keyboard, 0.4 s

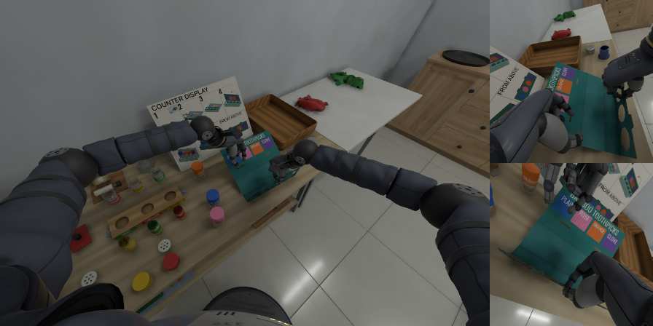R 130 593 424, 8 99 -15, -48 17 86, 0, tips 16 37 124, 18 46 120, 6 45 63, -10 43 56, -22 42 51. L -16 528 461, 25 94 -25, -44 -12 -89, 20, tips 15 -21 124, 16 -69 125, 6 -43 74, -10 -40 66, -22 -39 59. Base. Camera 657, 0 76 65, 100 0 0

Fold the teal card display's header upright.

L> a15 r11 w29 k5 q15 x2 thumb 0 -2 0 index 0 -3 0 ring 0 1 0 little 1 0 0
